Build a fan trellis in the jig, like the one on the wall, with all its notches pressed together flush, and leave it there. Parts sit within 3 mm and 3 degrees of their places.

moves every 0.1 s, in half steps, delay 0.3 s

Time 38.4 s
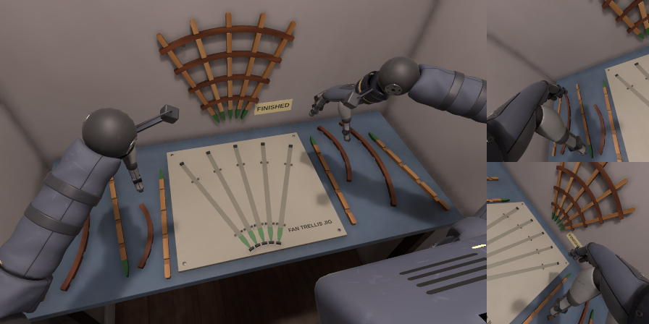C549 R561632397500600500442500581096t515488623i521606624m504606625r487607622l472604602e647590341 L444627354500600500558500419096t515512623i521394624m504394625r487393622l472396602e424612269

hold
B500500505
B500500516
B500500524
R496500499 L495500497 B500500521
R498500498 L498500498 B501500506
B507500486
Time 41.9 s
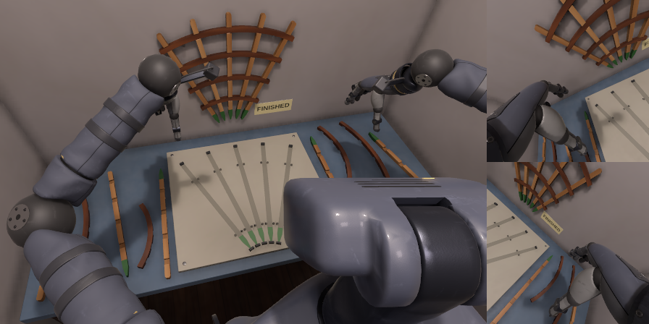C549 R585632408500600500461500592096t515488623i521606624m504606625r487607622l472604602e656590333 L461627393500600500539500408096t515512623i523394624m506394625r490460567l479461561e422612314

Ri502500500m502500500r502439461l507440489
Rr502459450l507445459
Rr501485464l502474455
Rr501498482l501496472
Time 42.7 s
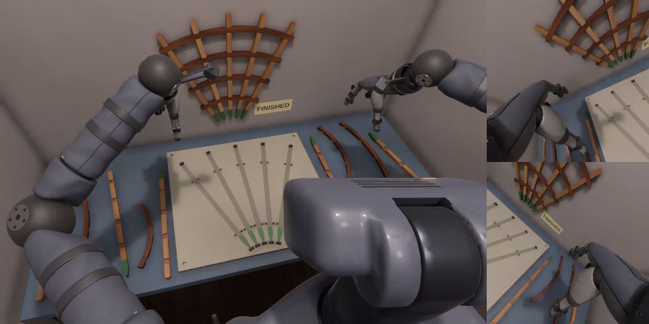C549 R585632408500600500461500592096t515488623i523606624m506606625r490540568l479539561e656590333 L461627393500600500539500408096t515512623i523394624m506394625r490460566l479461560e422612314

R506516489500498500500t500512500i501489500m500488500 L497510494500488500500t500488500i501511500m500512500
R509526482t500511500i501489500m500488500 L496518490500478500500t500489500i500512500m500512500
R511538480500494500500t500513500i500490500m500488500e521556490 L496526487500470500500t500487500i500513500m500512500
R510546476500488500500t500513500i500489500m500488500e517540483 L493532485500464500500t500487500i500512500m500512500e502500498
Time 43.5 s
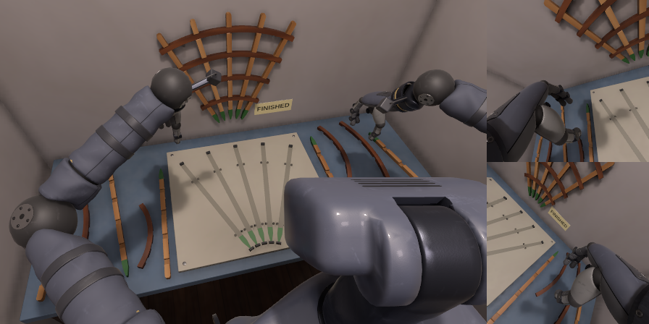C549 R588644402500600500454500589045t515516624i524574626m506577625r490540566l479539559e661600329 L459635389500600500565500424044t515484624i524427625m506423625r490460566l479461560e422613314

R501552492500468500500t500503500m500497500 L491538483500462500500t500497500m500504500e507474503
R497548496500468500500i500498500 L493540483500464500500t500496500e507476503
R494544499500466500500t500507498i499496498m500495498r500501499l500500499 L492542479500464500500t500495499i499504499m500504499r500500499l500500499e504482501
R492542499500464500500t500502500i500500499m500499500r500501500l500500501 L490544477498464500500t500498500i500501500m500501500r500499500e507490505
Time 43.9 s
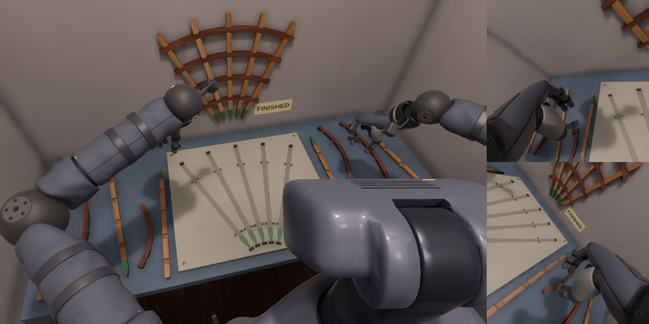C549 R588656399500600500436500577027t515525625i524567626m506567625r490540566l479539559e661598326 L457643385500600501584500446025t515474625i524435626m506433625r490460566l479461560e422607313

R492540501500462500500i500501500m500501500l500500501 L488544480498466500500t500499500i500499500e507496507
R491538506500462498500r500500501 L488546480500468500500e507496507
R489536508500462500500 L490548477500468500500i500499500e505494503
R489536506500462500500 L490548477500468500500l500500501e505494503
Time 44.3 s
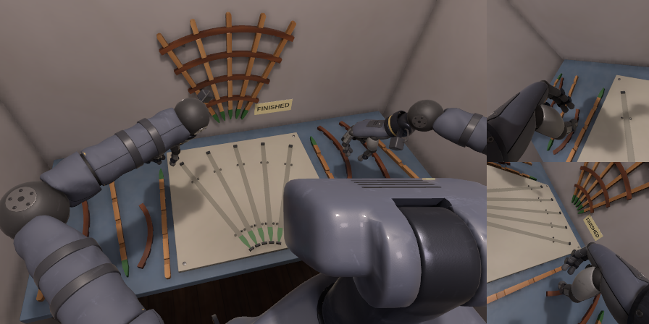C549 R587664399500600500420500559021t515529624i524565625m506565625r490540565l479539560e661603329 L455652381500600500595500468020t515471624i524437625m506436625r490460566l479461559e423604314

R489532508500462500500 L490548477500470500500e507492505
R488530510500462500500 L490550475500472498500e507486503
R488530510502462500500 L488550476500476498500r500501500e507492505
R486530511502462500500 L488550476498478500500e498510500
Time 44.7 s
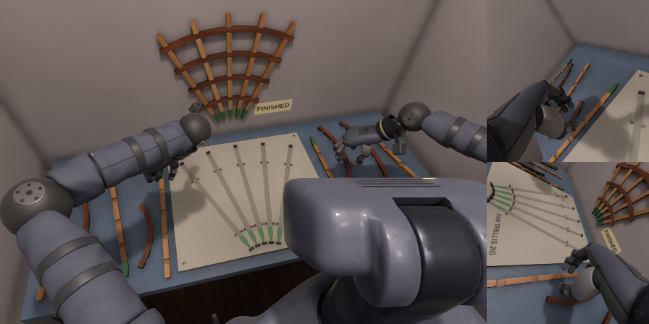C549 R584672400500600500406500534024t515527625i524566625m506566625r490540566l479539560e660614335 L453663376500600501600500492021t515471624i524435625m506435625r490459566l479461560e424603315

R486534513500462498500 L487558474498478500500e496528503
R486540513500462498500 L488566476500482500500
R488544512500468500500 L488566480500486500500
R490542510500474500500 L491562481500490500500
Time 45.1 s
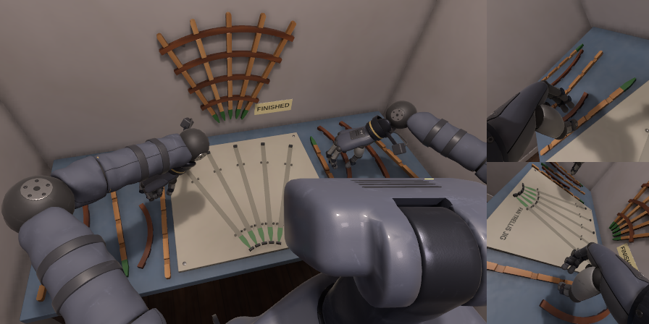C549 R581679403500600500400500505024t515527625i524566625m506566625r490540566l479539560e655628342 L450674370500600500599500511021t515471624i524435625m506435625r490460566l478461560e425603315

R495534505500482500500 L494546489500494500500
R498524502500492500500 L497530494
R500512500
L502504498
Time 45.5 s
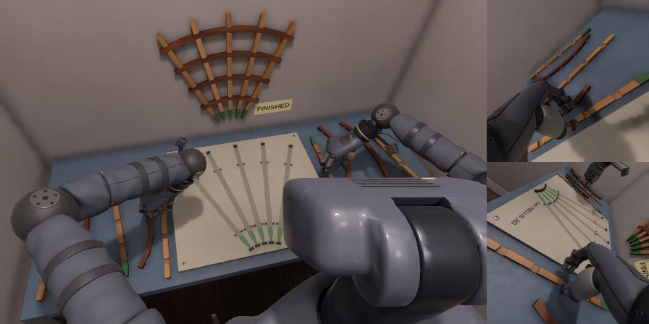C549 R579689405500600500402500480024t515527625i524566625m506566625r490540566l479539560e647641350 L448689366500600500598500521021t515471624i524435625m506435625r490460566l478461560e424612316

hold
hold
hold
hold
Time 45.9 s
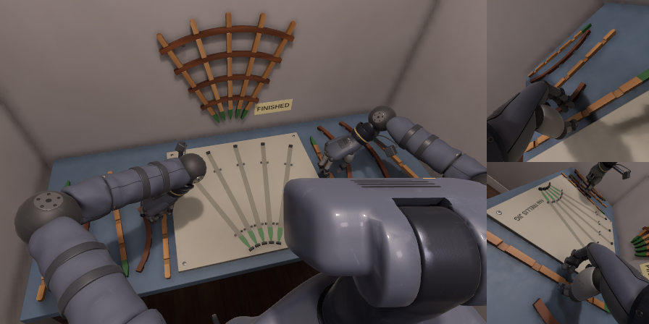C549 R579691405500600500402500479024t515527625i524566625m506566625r490540566l479539560e646641350 L448691366500600500598500521021t515471624i524435625m506435625r490460566l478461560e424614316

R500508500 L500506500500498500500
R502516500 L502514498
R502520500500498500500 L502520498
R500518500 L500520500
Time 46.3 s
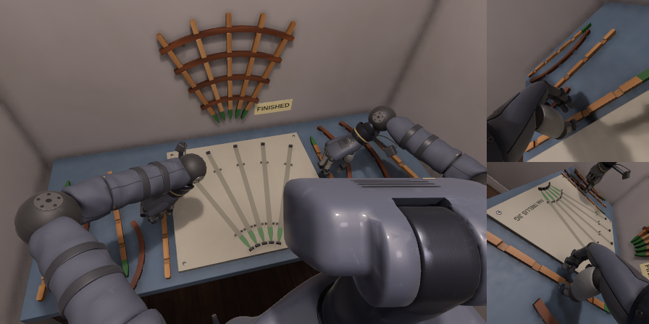C549 R579692406500600500402500480024t515527625i524566625m506566625r490540566l479539560e646642350 L448692366500600500598500522021t515471624i524435625m506435625r490460566l478461560e424614316

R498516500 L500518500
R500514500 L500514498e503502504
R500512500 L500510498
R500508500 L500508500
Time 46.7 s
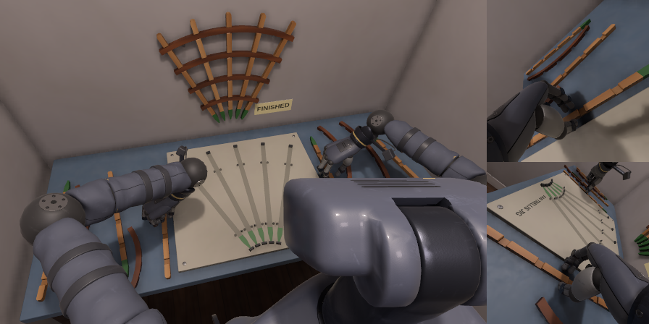C549 R579696406500600500402500479024t515527625i524566625m506566625r490540566l479539560e646643350 L448696365500600500598500522021t515471624i524435625m506435625r490460566l478461560e424617316

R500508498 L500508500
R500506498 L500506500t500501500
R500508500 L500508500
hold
